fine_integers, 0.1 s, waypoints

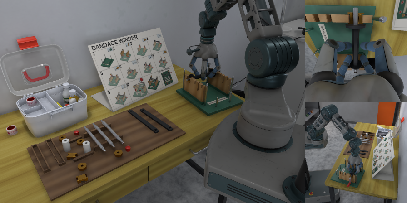R 394 -447 98, -2 -4 -100, 28 -96 3, 42, tips 0 -31 157, 30 0 157, 0 31 157, -31 0 157. Base. Camera 32 637 624, 44 -73 -52, -86 -52 0
39399,-44734,9814,30754,4337,-363,4243,0,-3051,15723,3013,0,15690,0,3092,15747,-3074,0,15728,0,0,0

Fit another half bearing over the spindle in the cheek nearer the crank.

39387,-44717,12688,30754,4338,-363,3259,0,-2801,15573,2613,0,15540,0,2542,15547,-2624,0,15528,61,-2,5
